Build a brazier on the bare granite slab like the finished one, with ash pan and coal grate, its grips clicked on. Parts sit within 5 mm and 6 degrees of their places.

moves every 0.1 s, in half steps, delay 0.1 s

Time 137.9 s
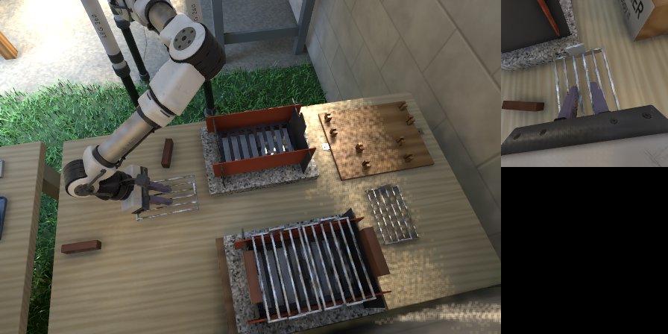C565 R454690320562578512519500402024e480608367

R533400515502518500500
R547408522502526500500
R557424528500532500500e557460582
R563438530500536498500e571488589
R565452530500536498500e575510593
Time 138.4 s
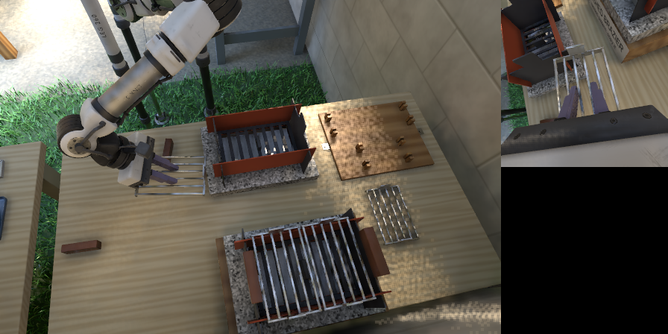C565 R464665325562578499498500400024e490592383

R565460532500536500500e566508600
R563466532500536500500e558510604
R563470532500536498500e556526606
R563476532500536498500e550530612
R563480532500536500500
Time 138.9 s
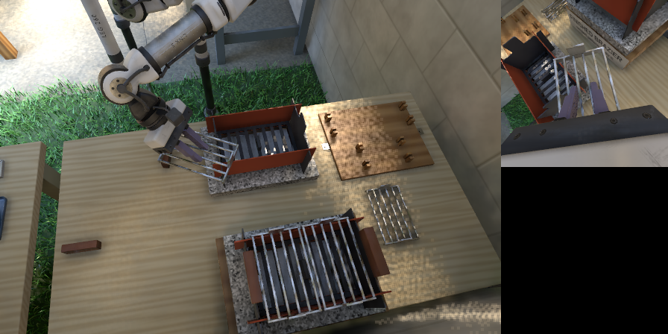C565 R481654333558578477464500407024e508595411

R561482532500536500500
R561486534500536500500
R561492534500536498500
R561494534500536498500
R561498534500536500500
